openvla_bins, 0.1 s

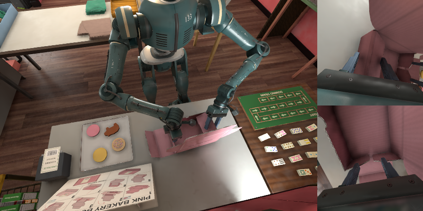R 72 150 773, 3 50 86, 29 82 -49, 61. L 289 116 813, -21 90 38, -87 0 -49, 60. Base. Camera 831, -1 -49 -87

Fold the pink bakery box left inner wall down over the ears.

128 128 128 128 128 128 143 128 128 128 130 131 126 139 128 128 128
